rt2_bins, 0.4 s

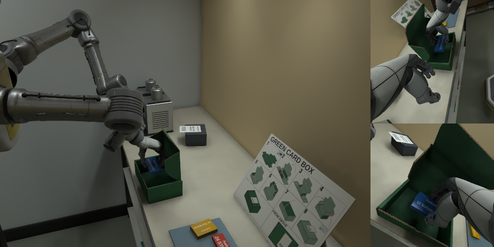R 602 -24 930, 0 0 -100, 100 5 0, 45, tips 13 19 134, 25 80 136, 7 80 135, -11 81 131. L 545 191 984, -17 4 -99, -67 73 14, 52, tips 13 -17 134, 25 -85 135, 6 -85 135, -12 -85 132. Base. Camera 376 -1119 1651, 29 85 -43, 95 -32 -1

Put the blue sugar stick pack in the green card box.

0 140 128 87 128 128 128 180 128 128 128 128 128 128 128 128 128 128 128 128 128 128 128 128 128 128 127 128 128 128 128 128 128 128 128 128 128 128 128 128 128 128
